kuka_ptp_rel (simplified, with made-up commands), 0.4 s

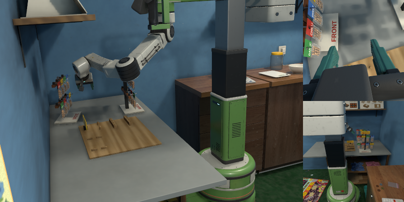R joints -47 69 96 120 89 55 -149, 753 -217 1042, -12 -70 -70, -99 14 3, 64. Torso joints 548. Base. Camera 899 1550 1459, -29 -91 -29, -95 31 -6

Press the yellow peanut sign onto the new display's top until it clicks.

PTP_REL {A1 -3.09, A2 -1.37, A3 0.65, A4 -0.71, A5 11.07, A6 12.77, A7 -5.62}
